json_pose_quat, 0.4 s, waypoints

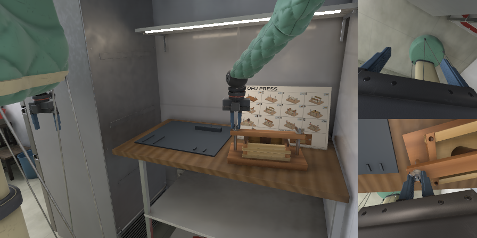R 543 -607 943, 0 1 -100, -5 -100 -1, 16. L 366 228 965, 0 0 -100, 0 -100 0, 110. Base. Camera -425 -631 1265, 92 27 -28, 26 -96 -5
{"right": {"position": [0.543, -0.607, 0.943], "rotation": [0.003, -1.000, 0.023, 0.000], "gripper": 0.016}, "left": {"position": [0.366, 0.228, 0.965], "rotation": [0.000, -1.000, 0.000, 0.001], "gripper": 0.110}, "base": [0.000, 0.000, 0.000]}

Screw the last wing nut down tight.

{"right": {"rotation": [0.000, -1.000, 0.030, -0.001], "gripper": 0.037}}
